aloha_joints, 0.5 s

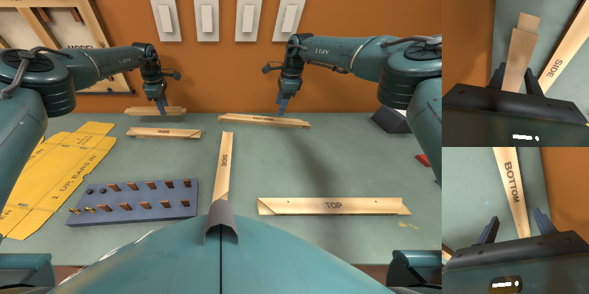R joints 104 18 -123 40 -60 83 -65, 636 -239 891, 0 0 -100, 99 -15 0, 72. L joints 100 17 -121 37 -63 78 -74, 658 242 868, 8 0 -100, -100 -1 -8, 40. Torso joints 290. Base. Head 0 47. Camera 109 0 1217, 68 0 -73, 0 -100 0
[1.750, 0.293, -2.117, 0.640, -1.091, 1.353, -1.297, 0.36, 1.814, 0.308, -2.144, 0.701, -1.045, 1.443, -1.128, 0.65, 0.290, 0.000, 0.000, 0.000, 0.000, 0.822]

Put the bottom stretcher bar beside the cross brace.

[1.766, 0.291, -2.112, 0.634, -1.090, 1.376, -1.300, 0.27, 1.815, 0.309, -2.144, 0.703, -1.045, 1.443, -1.127, 0.65, 0.290, 0.000, 0.000, 0.000, 0.000, 0.821]
